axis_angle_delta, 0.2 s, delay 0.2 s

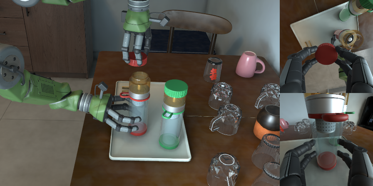R 470 49 62, 96 -23 -18, -23 -97 1, 54, tips 18 -35 146, 18 36 147, -18 36 146, -18 -35 146. L 472 135 228, 1 1 -100, -42 -91 -1, 44, tips 19 30 146, 18 -30 146, -18 -31 146, -18 30 146. Base. Camera 375 -696 656, 11 82 -56, 99 -10 4

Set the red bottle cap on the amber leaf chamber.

right position: 0.0 0.0 0.0; gripper: 3.9; thumb: 0.0 2.4 -0.6; index: 0.0 -3.4 -1.1; middle: 0.0 -3.4 -1.0; ring: 0.0 3.4 -1.2
left position: -0.1 -7.3 3.3; rotation: 0.00 0.22 -0.97 2.9; gripper: 2.9; thumb: -0.1 -2.2 -0.7; index: 0.1 3.2 -1.2; middle: 0.1 3.2 -1.1; ring: 0.1 -3.3 -1.2
base: 0.0 0.0 0.0
